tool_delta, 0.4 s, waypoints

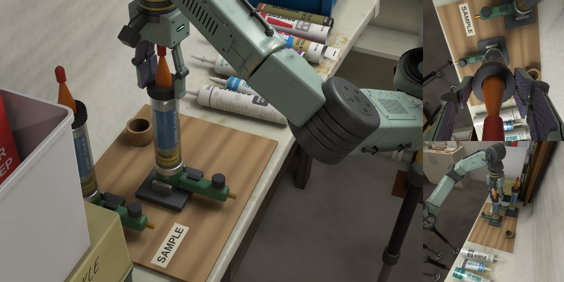R -81 605 826, 0 100 0, -81 0 58, 58. Base. Camera 877, 0 67 74, 100 0 0

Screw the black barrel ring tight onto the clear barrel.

R500500500500500606495 B500500500
